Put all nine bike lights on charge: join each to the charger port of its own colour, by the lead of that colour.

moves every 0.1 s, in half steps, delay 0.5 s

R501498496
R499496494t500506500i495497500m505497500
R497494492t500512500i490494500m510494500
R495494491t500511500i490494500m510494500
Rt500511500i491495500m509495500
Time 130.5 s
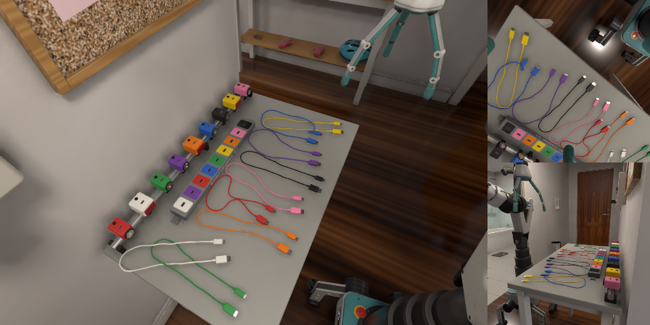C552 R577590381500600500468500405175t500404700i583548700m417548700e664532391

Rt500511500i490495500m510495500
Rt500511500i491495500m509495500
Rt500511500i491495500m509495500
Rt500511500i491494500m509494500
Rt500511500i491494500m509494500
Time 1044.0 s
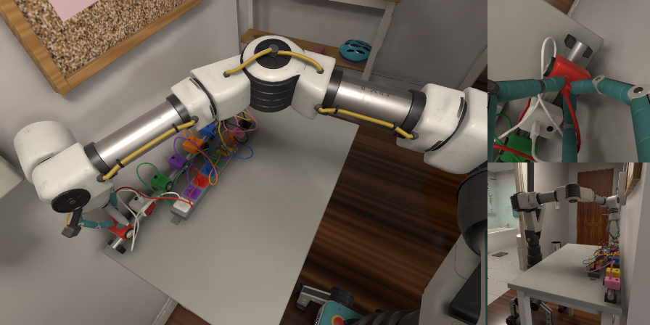C552 R416647321491599507412488546001t500490697i502504695m496504696e510565347

hold
R499508494
R499506494
R499506492
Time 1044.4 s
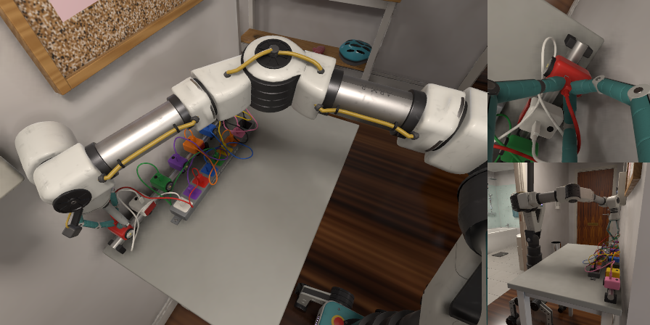C552 R416647321490599507412488546001t500490697i502504695m496504696e510565347

R499504492
R499502494
hold
R501500496
R501498496
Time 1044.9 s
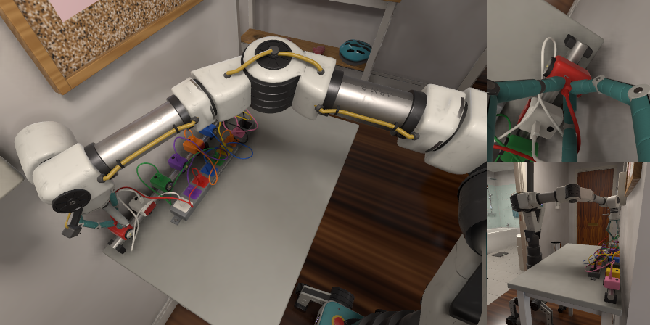C552 R416647321491599507412488546001t500490697i502504695m496504696e509565346

R501498496500500500500
R501498496
hold
hold
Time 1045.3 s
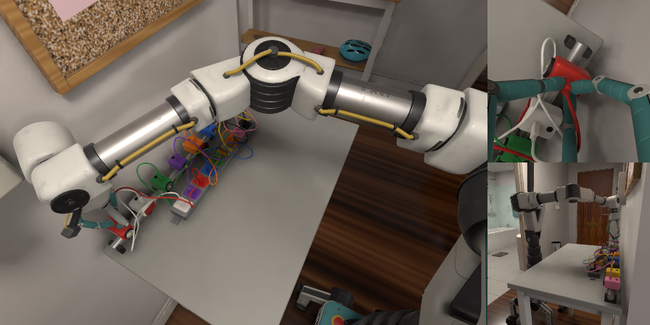C552 R416647320491599507412488546001t500490697i502504695m496504696e509565346

R502498498
R502496498
hold
R502496498
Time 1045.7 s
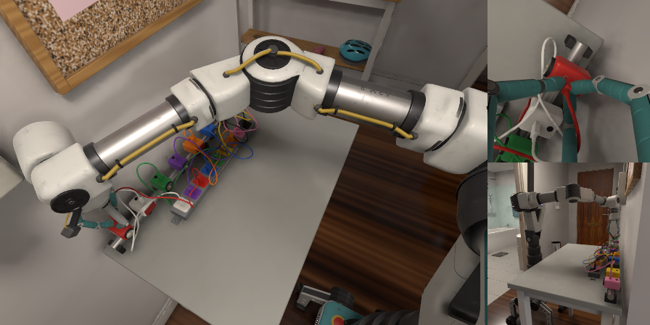C552 R416647320491599507412489546001t500490697i502504695m496504696e509565346

R502496498
hold
hold
hold
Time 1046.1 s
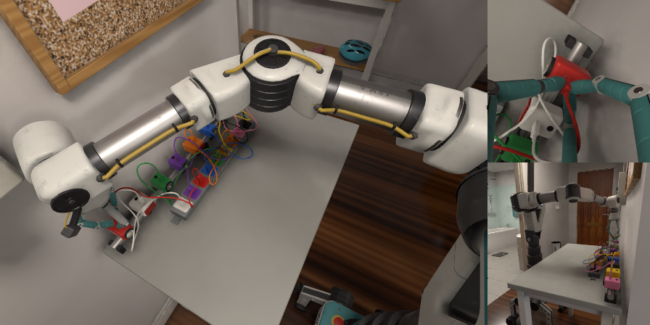C552 R416646320491599507412489546001t500490697i502504695m496504696e510565347

R502498498502496500500
R502498500502492500500
R502498500502490498500
R504498499502490498500
R504498497502492498500
R502500498504494499500
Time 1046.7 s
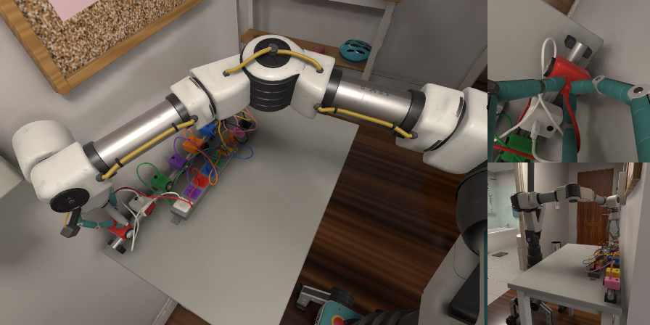C552 R416646320491599507412489546001t500490697i502504695m496504696e510565347

hold
hold
R502498498
hold
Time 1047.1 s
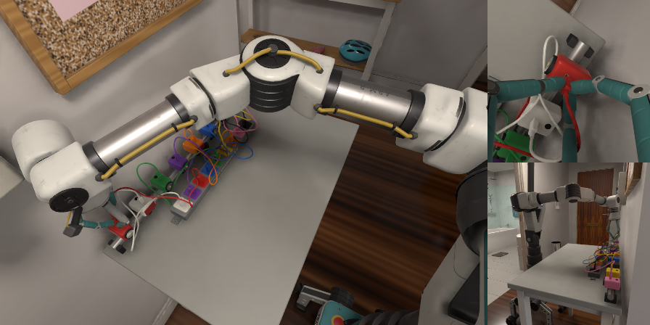C552 R417646321491599507409489541001t500490697i502504695m496504696e510565347

hold
hold
R501500496
hold
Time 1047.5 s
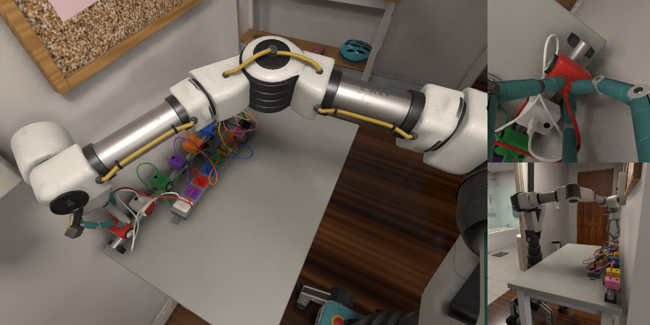C552 R417646321491599509409489539001t500490697i502504695m496504696e509565346

hold
R501502496
hold
R502504498
R502504498
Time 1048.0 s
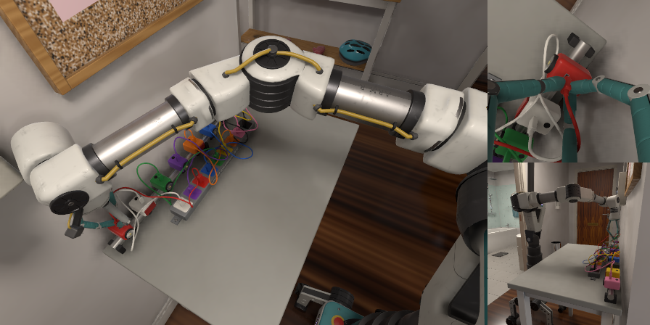C552 R417646321491599509409489539001t500490697i502504695m496504696e509565346

R502506498
R501506496e497504494
R501506496e497502494
Re499502496
hold
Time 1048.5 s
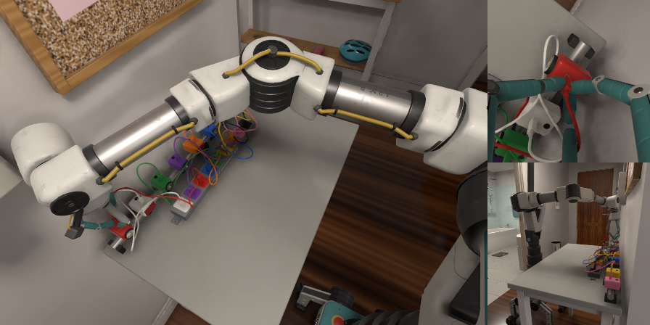C552 R417647321491599509409488539001t500490697i502504695m496504696e509565346

hold
hold
R501508496
R501510496
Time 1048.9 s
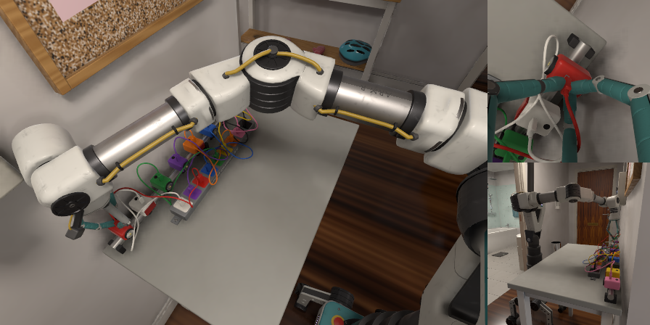C552 R417647321491599509409488539001t500490697i502504695m496504696e509565346

R501512496
R501512496498500500500
R501514496
hold
R501514494
hold
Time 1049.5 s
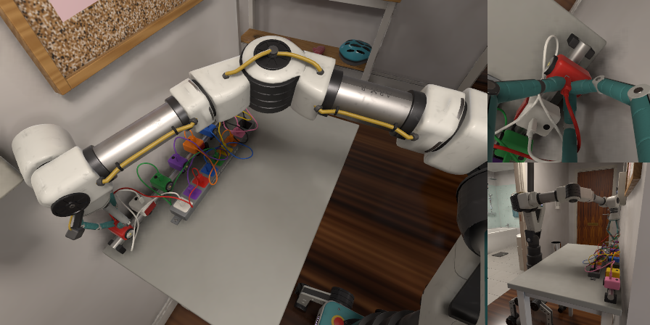C552 R417647321491599509409488539001t500490697i502504695m496504696e509565346

hold
R501514494
hold
R501514492498496498500
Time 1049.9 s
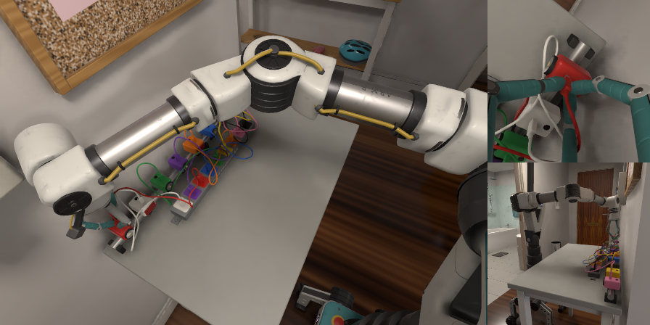C552 R417647321490599508409488539001t500490697i502504695m496504696e509565346

R499514492498494498500
R499514492498490500500
R499514492498490500500
R501514492498498500500
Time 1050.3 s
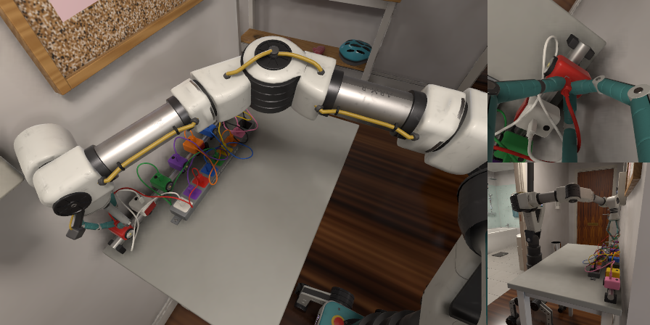C552 R416647320490599508409488539001t500490697i502505695m496504696e509565346

R501514492498508500500
R501514494500516500500
R501514494500516500500
R501514494500506498500
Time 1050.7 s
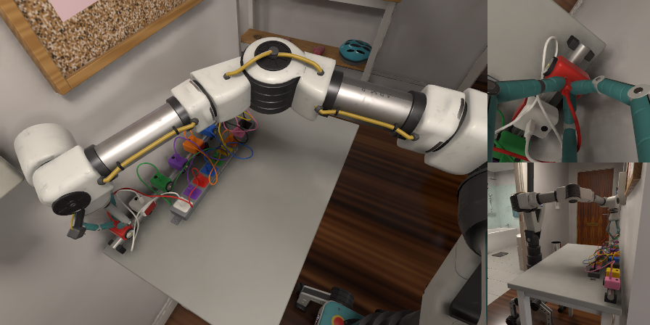C552 R416647320490599507407488536001t500490697i502505695m496504696e509565346

R501512494498496498500
R501512494498492498500
hold
hold
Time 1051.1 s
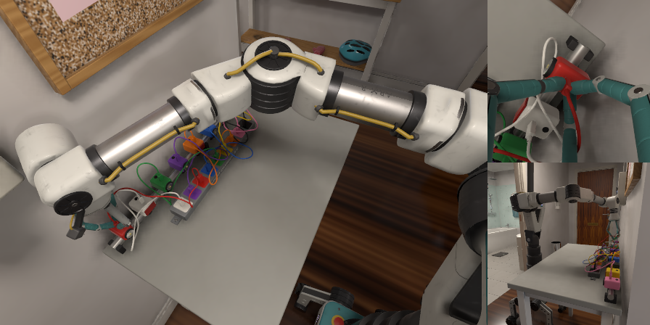C552 R416647320490599508409488540001t500490697i502505695m496504696e509565346

hold
R501514494
R501516494500500500500
R501516496500504500500
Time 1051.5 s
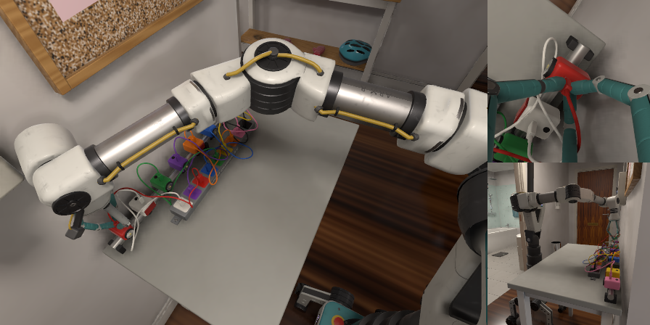C552 R416647320491599507409489540001t500490697i502505695m496504696e509566346

R501518496500506500500
R501518496500500500500
R501518496500494498500
R501518496
R501518496498502498500
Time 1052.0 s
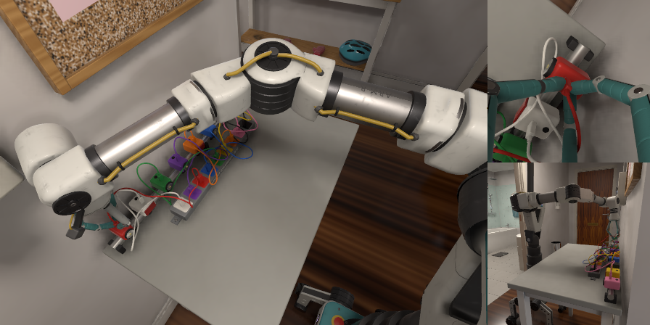C552 R416647320490599507409488539001t500490696i502505695m496504696e509566346

hold
R501518496
hold
R501518496500500500500
